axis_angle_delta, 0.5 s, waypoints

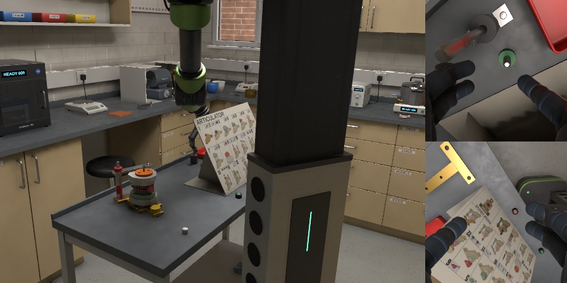R 426 -392 333, 0 0 -100, -100 -3 0, 61, tips 0 -40 146, 12 39 147, -12 38 147. L 576 -52 83, 0 10 -100, -14 -99 -9, 44, tips 0 31 146, 12 -30 147, -12 -30 147. Base. Camera -837 618 590, 85 -43 -29, -45 -89 2

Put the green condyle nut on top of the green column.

right position: 0.0 0.0 0.0; rotation: -0.97 0.22 0.07 0.1; gripper: 6.2; thumb: 0.0 0.0 0.0; index: 0.0 0.0 0.0; middle: 0.0 0.0 0.0
left position: -0.1 -1.3 -1.0; rotation: -0.11 -0.08 0.99 7.6; thumb: 0.0 0.0 0.0; index: 0.0 0.0 0.0; middle: 0.0 -0.1 -0.1
base: 0.0 0.0 0.0
